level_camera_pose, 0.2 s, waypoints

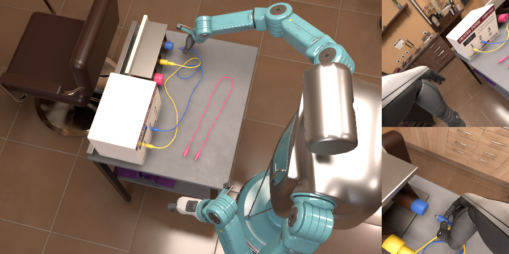R -88 1606 973, -47 80 -36, 21 50 84, 1, tips 17 35 106, 18 57 108, 6 45 61. L -56 1426 276, 2 100 -1, 97 -2 -24, 96, tips 15 12 123, 21 -106 124, 4 -106 125. Base. Camera 1655, -4 93 37, 100 4 0
R478901493453580464521550584001t500500500i500500500m500500500 L486857319502600499597498476096t500500500i500500500m500500500 B500500500

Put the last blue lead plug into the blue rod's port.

R477901494452580464521550584000t502514492i503486491
